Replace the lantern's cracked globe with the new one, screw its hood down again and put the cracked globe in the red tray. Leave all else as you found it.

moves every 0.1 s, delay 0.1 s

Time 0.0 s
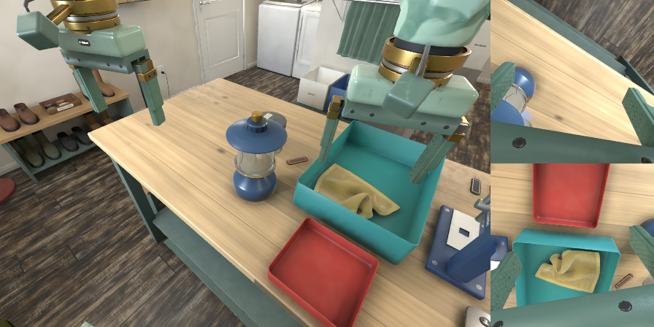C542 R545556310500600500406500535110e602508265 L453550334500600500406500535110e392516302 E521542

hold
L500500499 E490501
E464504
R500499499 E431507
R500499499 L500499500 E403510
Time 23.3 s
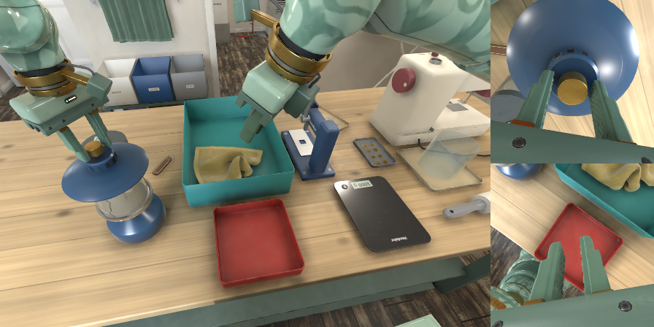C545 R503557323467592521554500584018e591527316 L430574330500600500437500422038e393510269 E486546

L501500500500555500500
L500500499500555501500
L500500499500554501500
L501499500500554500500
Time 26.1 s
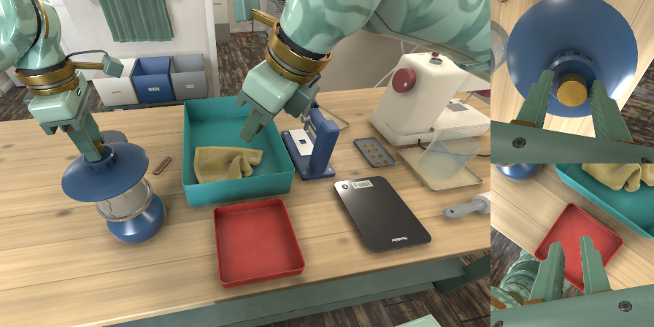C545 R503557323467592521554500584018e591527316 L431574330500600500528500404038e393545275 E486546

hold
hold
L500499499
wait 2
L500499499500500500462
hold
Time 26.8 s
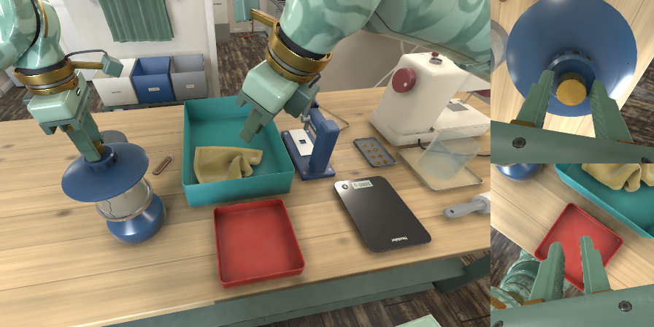C545 R503557323467592521554500584018e591527316 L431574330500600500528500404035e392545275 E486546

hold
hold
hold
L500500499500486500500
L500500499500464500500
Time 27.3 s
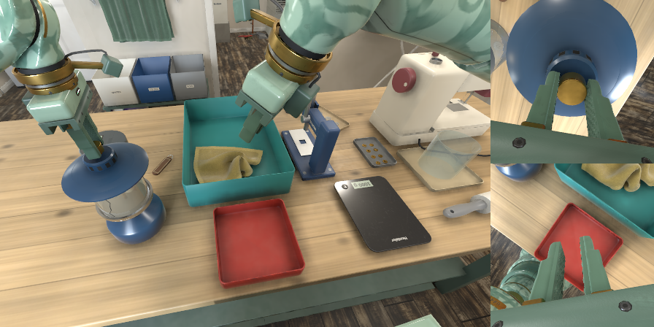C545 R503557323467592521554500584018e591527316 L431574330500600500543500410027e392544275 E486546

L500501499500450501500
L500501499500445501500
L500501499500444500500
L500501499500445500500
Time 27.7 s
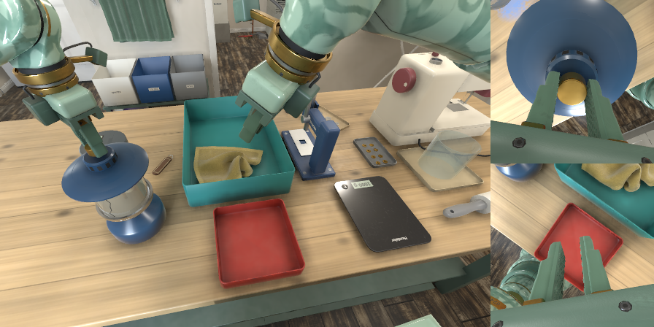C545 R503557323467592521554500584018e591527316 L431574330500600500595500469027e390536273 E486546

L500501499500445500500
L500501499500445500500
L500501499500445500500
L501501499500445500500
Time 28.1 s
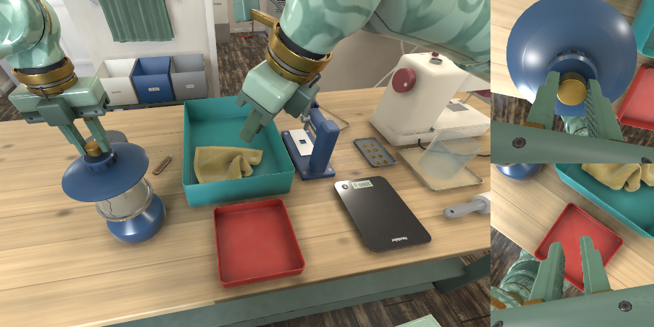C545 R503557323467592521554500584018e591527316 L430574330500600500587500550027e390529272 E486546

L501501498500445500500
L501501498500445500500
L501501499500446500500
L501501499500446500500
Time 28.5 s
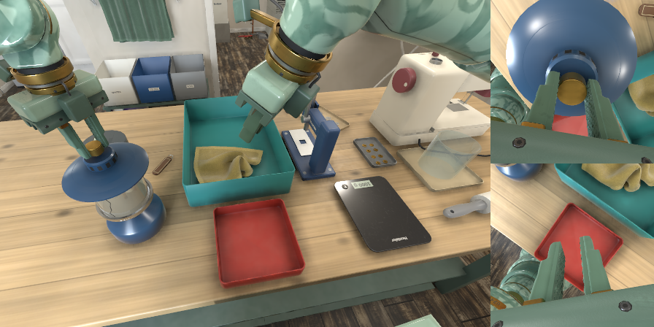C545 R503557323467592521554500584018e591527316 L430574330499600500523500597027e390522271 E486546

L501501499500445500500
L501501499500445500500
L501501499500446500500
L501501499500446500500
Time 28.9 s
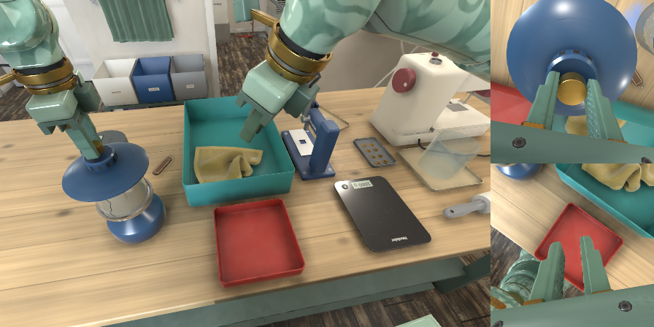C545 R503557323467592521554500584018e591527316 L430574330500600499444500583027e392515269 E486546

L501501500500445500500
L501501500501445500500
L501501500501446500500
L501501500500446500500
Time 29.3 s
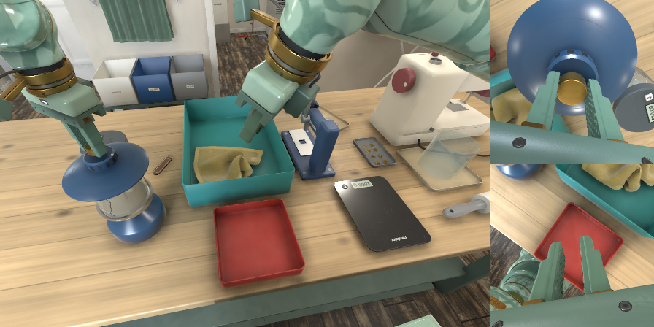C545 R503557323467592521554500584018e591527316 L430574330500600500401500515027e394508268 E486546

L501501500500445500500e505492500
L501501500500445500500e500500500
L501501500500446500500e500501501
L500501500500446500500e500500500
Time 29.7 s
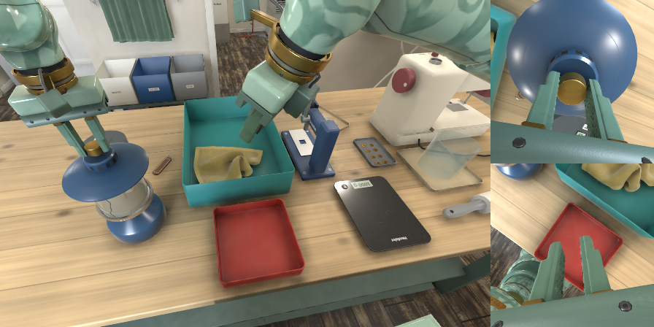C545 R503557323467592521554500584018e591527316 L431574330499600500422499437027e395506268 E486546

L500501500500445500500e501499500
L500501500500445500500e501499500
L500501500501446500500
L500501500501446500500
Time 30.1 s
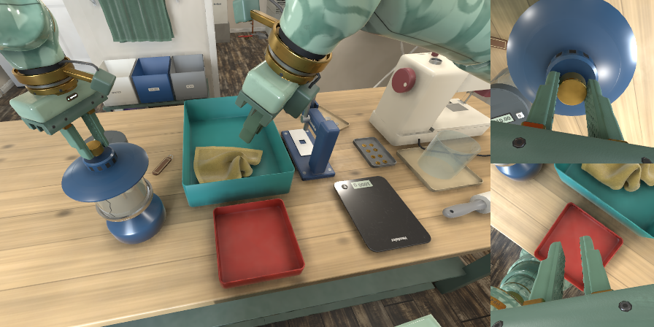C545 R503557323467592521554500584018e591527316 L431574330500600500494500400027e396504268 E486546

L500501500500447500500
L500501500500450500500e518478499
L500501499500460500500e528470498
L499501499500478501500
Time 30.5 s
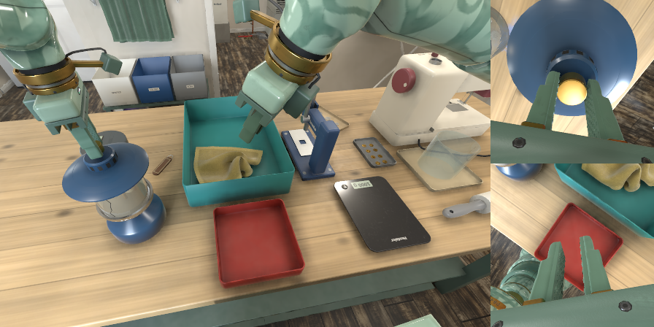C545 R503557323467592521554500584018e591527316 L431574330500600500553500415027e405495267 E486546

hold
hold
hold
L500501499500501500511
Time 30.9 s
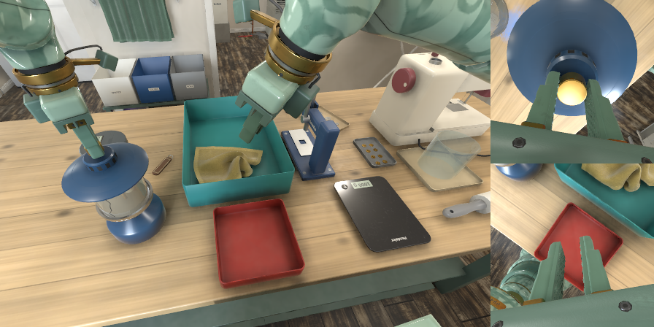C545 R503557323467592521554500584018e591527316 L431574330500600500558500419027e406493267 E486546

hold
hold
hold
L500499500500509500500
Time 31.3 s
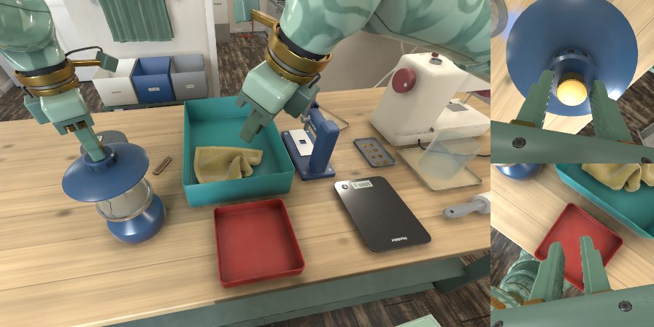C545 R503557323467592521554500584018e591527316 L431574330500600499556500417038e406493267 E486546

L501499499500530500500e481519502
L500500499500547500500
L498500500500553500500e480525502
L500500500500554500500e482527503
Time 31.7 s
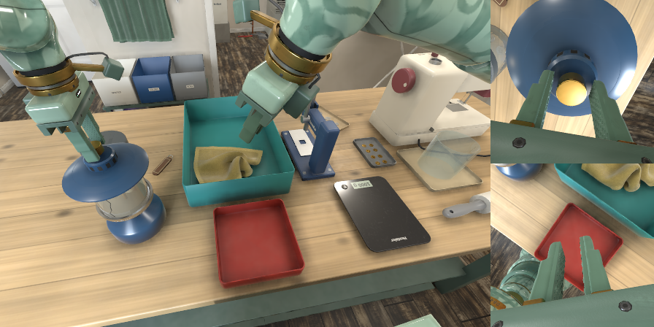C545 R503557323467592521554500584018e591527316 L431574330500600500501500400038e398502268 E486546

L501499500500554500500
L500499499500554500500
L500500499500553500500
L500500499500553500500
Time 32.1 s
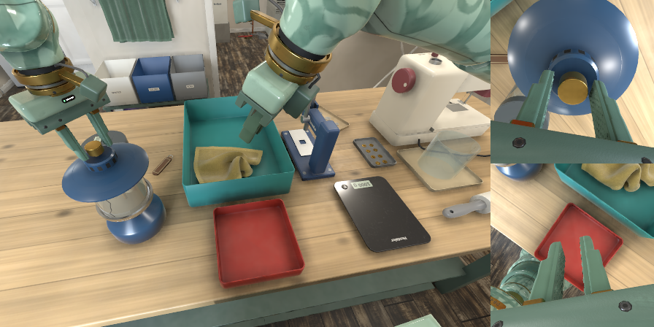C545 R503557323467592521554500584018e591527316 L431574330500600500421500438038e393511269 E486546

L500500500500554501500
L501500500500554501500
L501500499499554500500
L500500499499554500500
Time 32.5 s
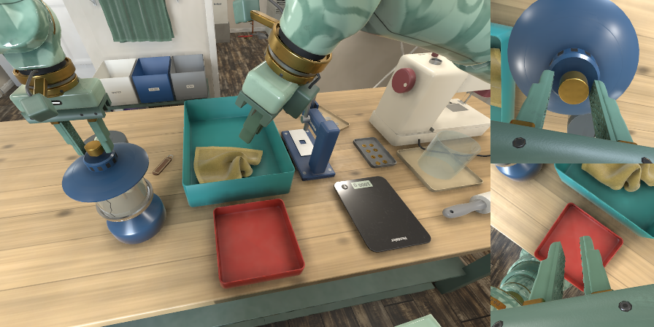C545 R503557323467592521554500584018e591527316 L431574330500600500400500506038e391518270 E486546

L500500499500554500500
L500500499500554500500
L500500500500554500500
L501500500500554500500
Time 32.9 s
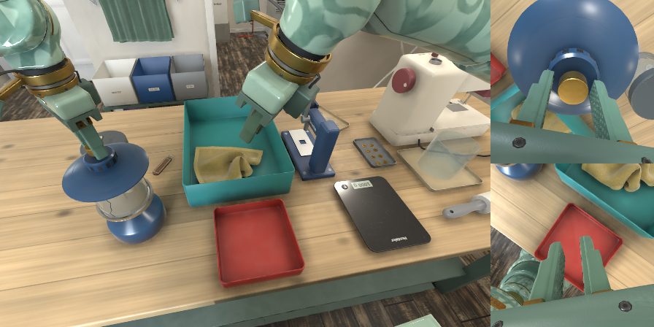C545 R503557323467592521554500584018e591527316 L431574330500600500444500583038e390526271 E486546

L501500499500554500500
L500500499500554500500
L500499500500554500500
L500499500500554501500
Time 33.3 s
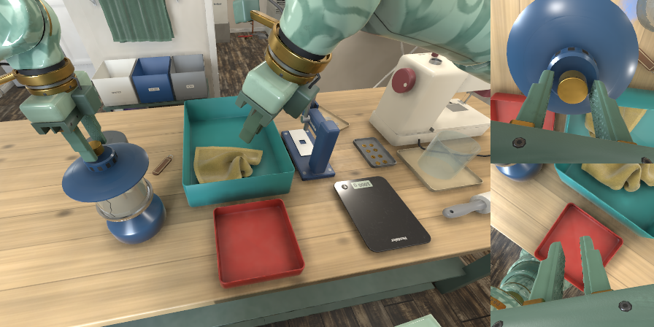C545 R503557323467592521554500584018e591527316 L431574330500600500523500597038e390532272 E486546

L501500499500554501500
L501500499500554500500
L500500499500554500500
L500500499500553500500
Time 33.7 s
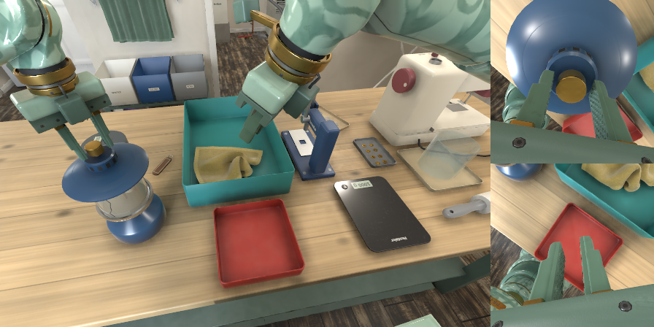C545 R503557323467592521554500584018e591527316 L431574330499600500581501558038e391539274 E486546

L500499500500554500500e503509503
L500499500500554500500e501502501
L500500499500554500500e499499499
L500500499500554500500e499498499
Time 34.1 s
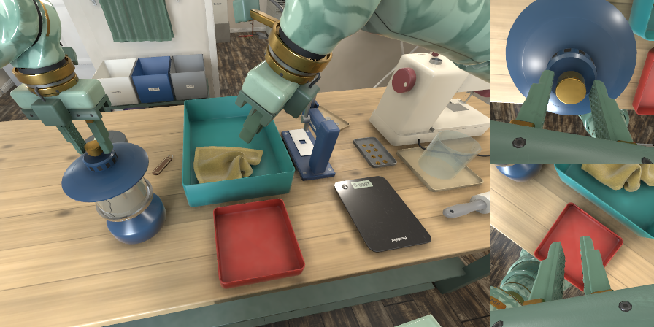C545 R503557323467592521554500584018e591527316 L431574330499600500596500471038e391541274 E486546

L500500499500554500500e500501500
L500499500500554500500e501503501
L501499500500554500500
L501500500500545500500
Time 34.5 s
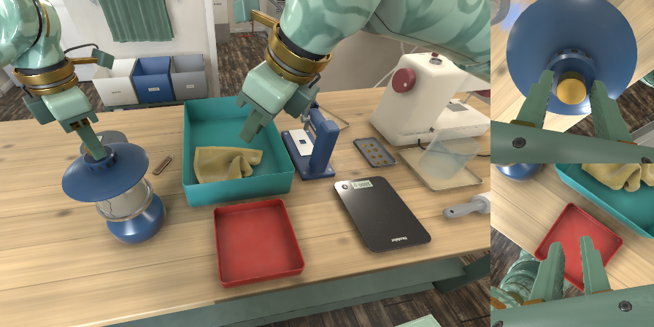C545 R503557323467592521554500584018e591527316 L431574330499600500545500411038e392542274 E486546

L500500499500525500500
hold
hold
L500499500500499500462
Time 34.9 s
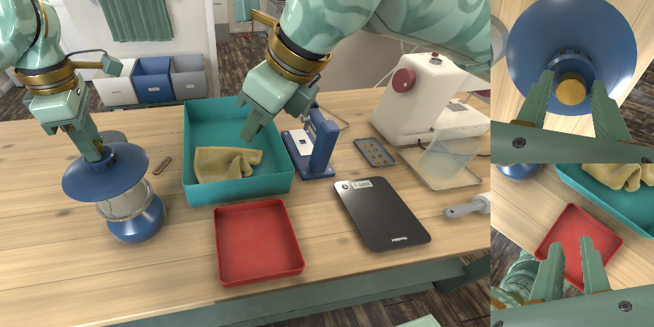C545 R503557323467592521554500584018e591527316 L431574330499600500533500406038e392544275 E486546

hold
hold
hold
L500500499500499500500
L500500500500482500500
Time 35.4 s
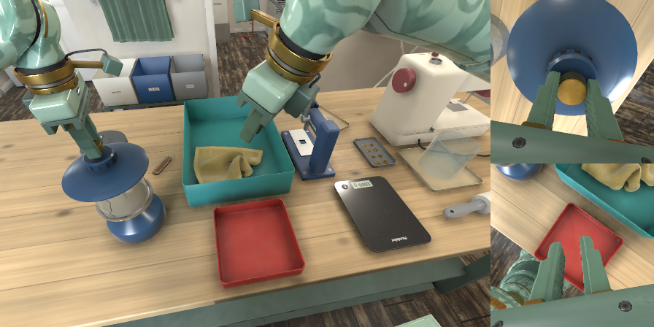C545 R503557323467592521554500584018e591527316 L431574330499600500534500406026e392544275 E486546

L500500500500460500500
L500501500500449500500
L500501500500446500500
L500502500500446500500
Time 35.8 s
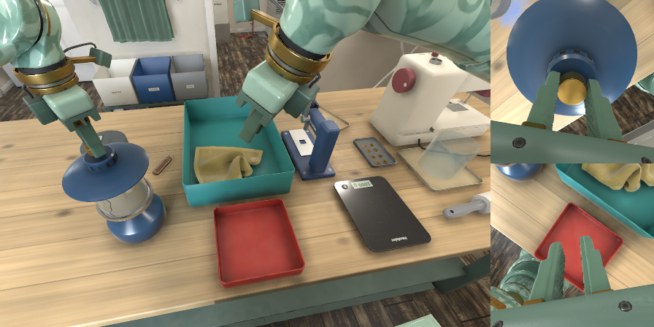C545 R503557323467592521554500584018e591527316 L431574330500600500586500449026e391538274 E486546

L500502500500446500500
L500502500500446500500
L500502500500447500500
L500502499500447500500
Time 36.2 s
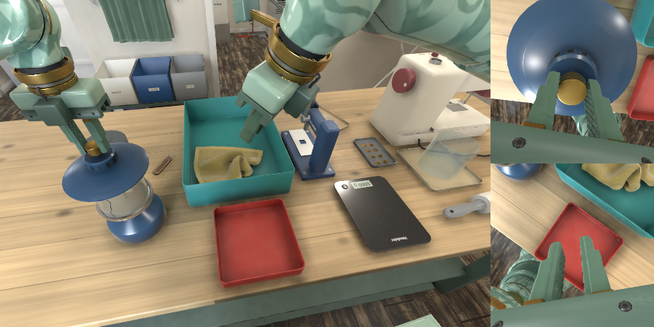C545 R503557323467592521554500584018e591527316 L430574330500600500596500528026e390530272 E486546

L500502499500446500500
L501502499500446500500
L501502499500447500500
L501502500500447500500
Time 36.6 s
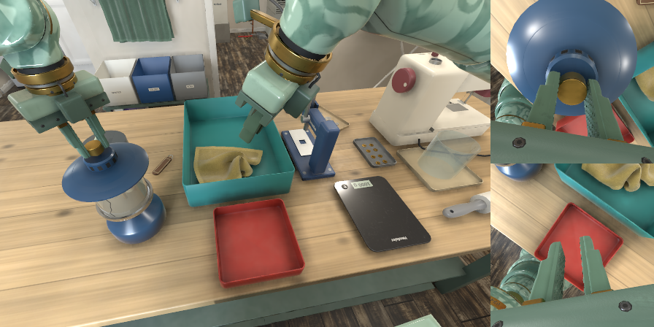C545 R503557323467592521554500584018e591527316 L430574330499600500536500593026e390523271 E486546

L501502500500446500500
L501502500500446500500
L501502500500447500500
L501502500500447500500
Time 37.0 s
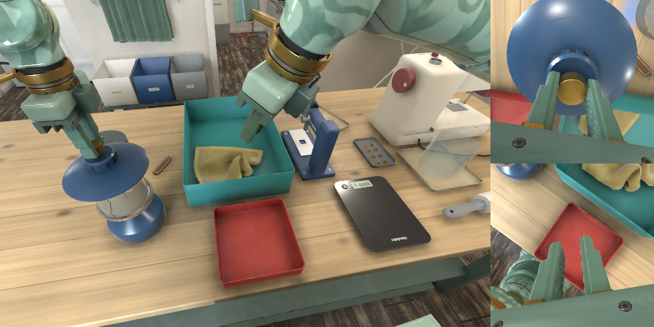C545 R503557323467592521554500584018e591527316 L430574330499600499457500590026e391517270 E486546

L501502500501446500500
L501502500501446500500
L501501500500446500500
L501501500500447500500
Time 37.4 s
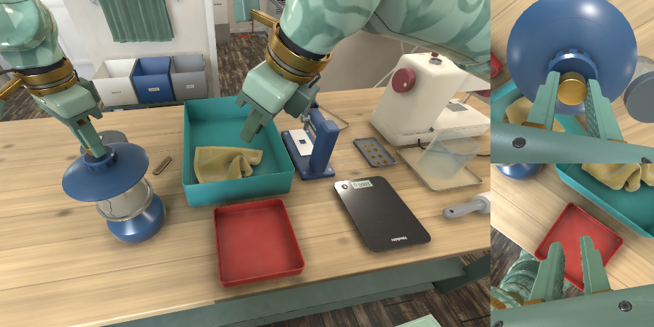C545 R503557323467592521554500584018e591527316 L430574330500600500408500540026e393510269 E486546

L501501500500447500500
L501501500500446500500e505491499
L501501500500446500500e501498500
L501500500500446500500e500500500
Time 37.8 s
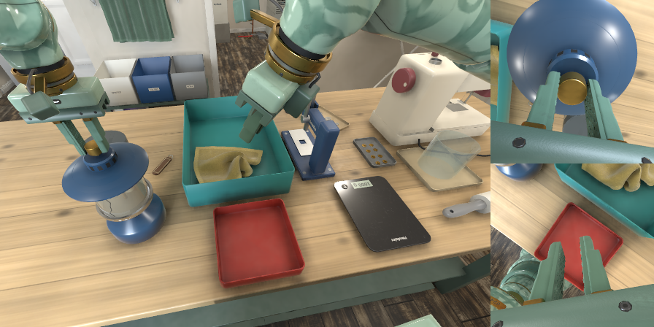C545 R503557323467592521554500584018e591527316 L431574330499600500408499461026e396506268 E486546

L500499500501446500500e498503500
L500499500501447500500e499501500
L500498500500447499500e501497499
L500498500500446499500
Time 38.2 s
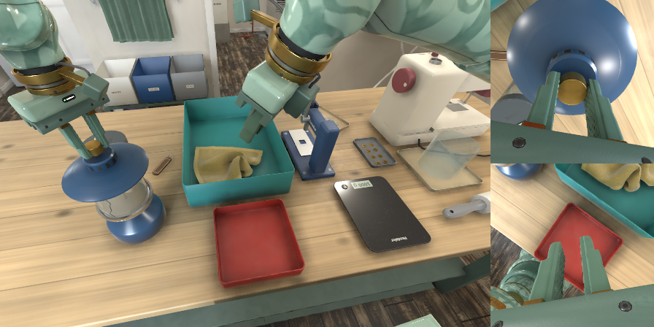C545 R503557323467592521554500584018e591527316 L431573330500600499475499403026e396506268 E486546

L500498500500446500500
L501498500500449501500
L501498500500454501500e515480497
L500498500501464500500e521475497
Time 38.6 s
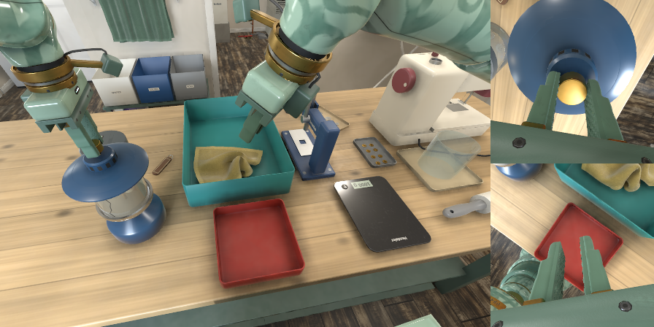C545 R503557323467592521554500584018e591527316 L431573330500600499546500411026e401498267 E486546

L499498500501482500500
L500499499500495500500
hold
hold
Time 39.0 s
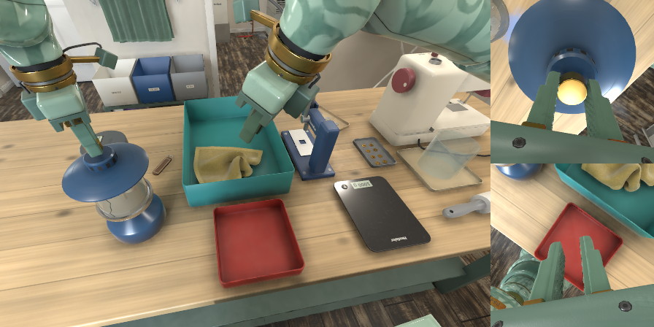C545 R503557323467592521554500584018e591527316 L431573330500600500555500416026e405494267 E486546

hold
hold
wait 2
L501494500
L500487499
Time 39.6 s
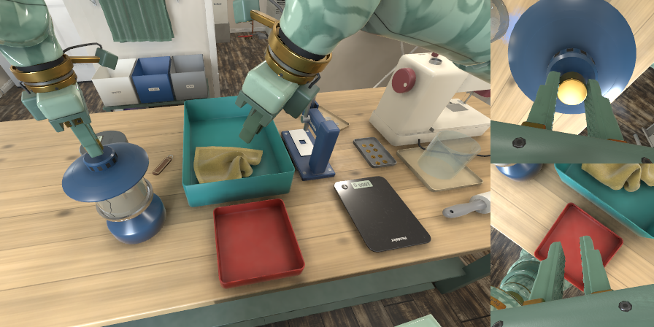C545 R503557323467592521554500584018e591527316 L431572330500600500555500416026e405494267 E486546

L498477499500502500500
L492471499500507500500
L474481498500523500500e474515491
L455496498500539500500e458533491
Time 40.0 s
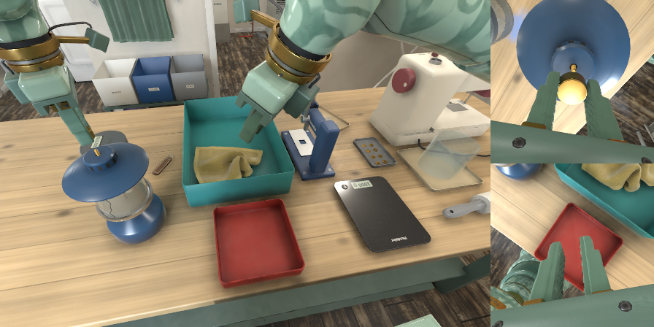C545 R503557323467592521554500584018e591527316 L428563330500600500546500411026e400494263 E486546

L444505498500546500500e457540490
L444508498500548501500
L448514497500549501500
L452522497500551501500
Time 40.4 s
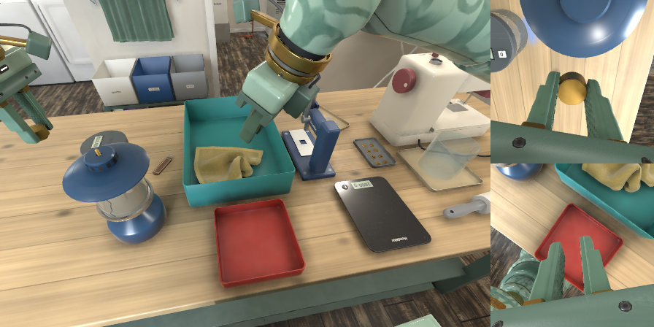C545 R503557323467592521554500584018e591527316 L402566329500600500469500405026e385510259 E486546

L459533498500551501500
L467542499500550500500
L477548500500546500500
L486552500500542501500
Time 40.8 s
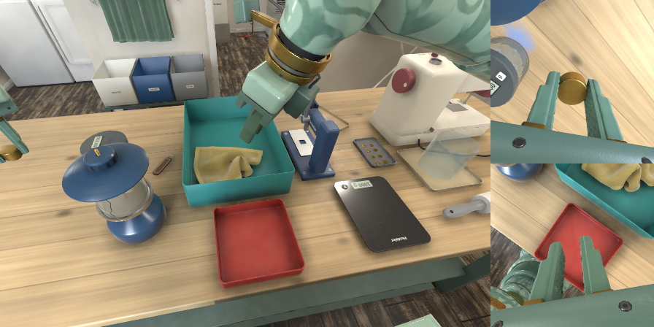C545 R503557323467592521554500584018e591527316 L388581328500600499417500444026e378526257 E486546

L492553500501540501500
L493554499501538500500
L494553499501533500500
L496551500501527500500e502525503
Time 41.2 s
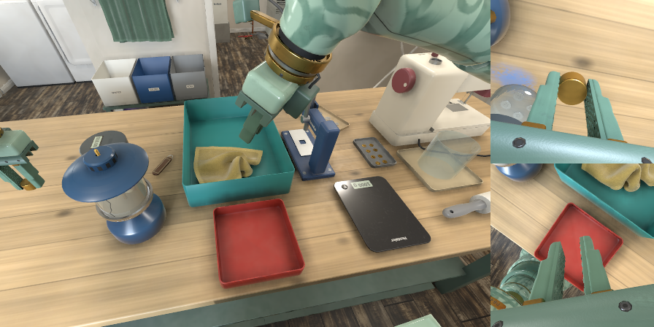C545 R503557323467592521554500584018e591527316 L383605328500600499400500499026e377540257 E486546

L499547501501519500500e504521504
L500544501501511500500
L501540501
L502537501
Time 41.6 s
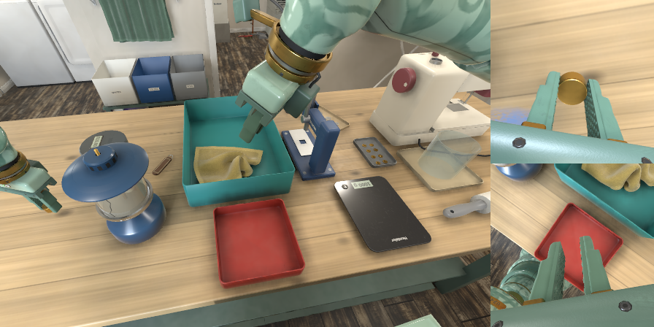C545 R503557323467592521554500584018e591527316 L382627328500600500403500523026e379550259 E486546

L502527501
L501517500
L501510500
L501507499
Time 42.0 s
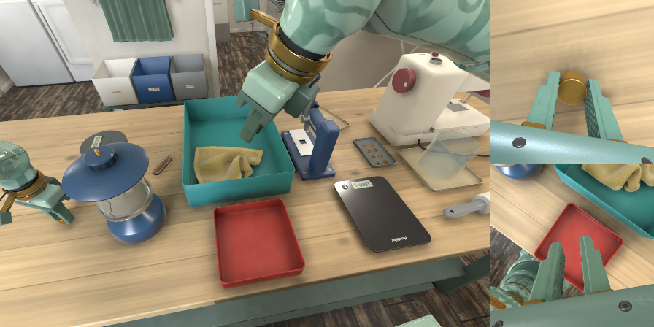C545 R503557323467592521554500584018e591527316 L382636328500600500403500523026e381555261 E486546

L500503500
L500503500
hold
hold
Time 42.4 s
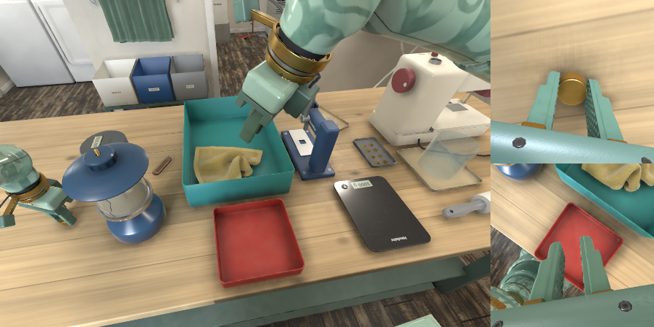C545 R503557323467592521554500584018e591527316 L382637328500600500403500523026e381555261 E486546

L500503500500500501540
L500503500499500501540
L500502500500500500540
L501499500500500500510
hold
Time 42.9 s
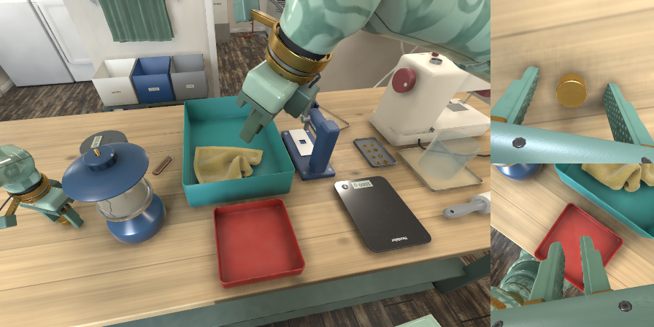C545 R503557323467592521554500584018e591527316 L382637328500600500403500523072e382555261 E486546

hold
L500494500
L500484500
L500471499
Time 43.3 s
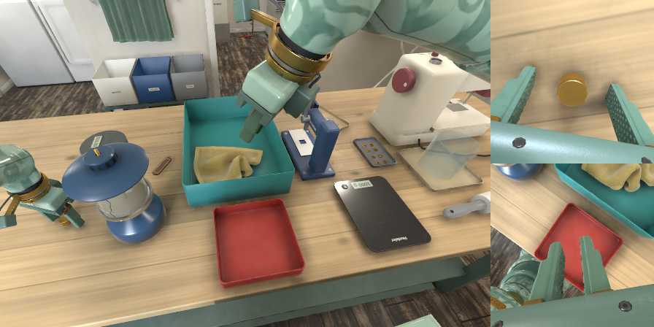C545 R503557323467592521554500584018e591527316 L382636328499600500403500523072e381554261 E486546

L501460499500501500500
L501453499
L502449499e493473494
L504448500500502499500e495472495
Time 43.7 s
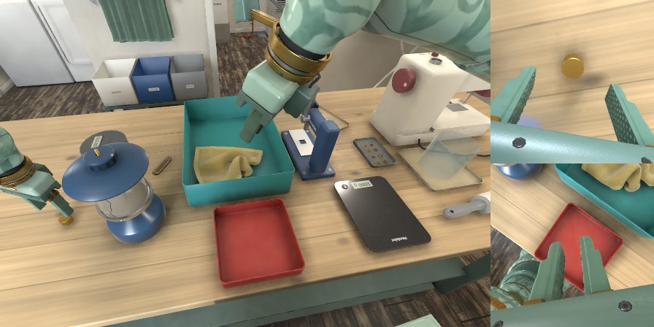C545 R503557323467592521554500584018e591527316 L383615328499600500403499524072e377544258 E486546

L506448500
L507448499499503500500
L507448499499503500500
L508448500500503500500
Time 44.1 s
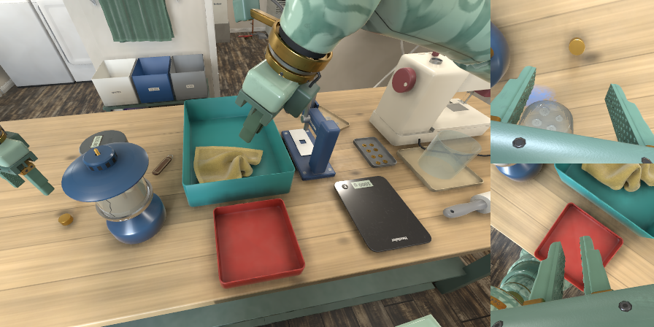C545 R503557323467592521554500584018e591527316 L386592328500600500404500528072e377533256 E486546

L510449500500503500500
L516452500499504500500
L525457500499505500500
L534466501499505500500
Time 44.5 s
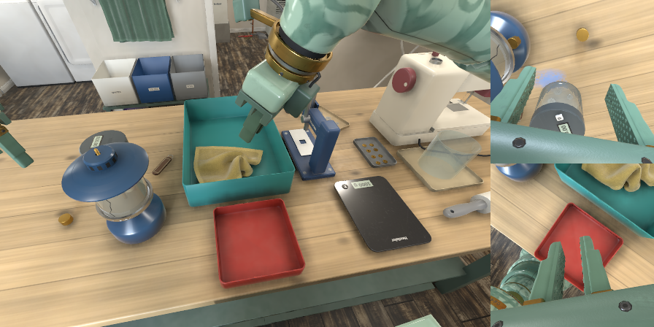C545 R503557323467592521554500584018e591527316 L393571328500600500406500533072e379523258 E486546

L543478501500506500500
L549489502500506500500
L551498501499506500500
L550503501500506500500
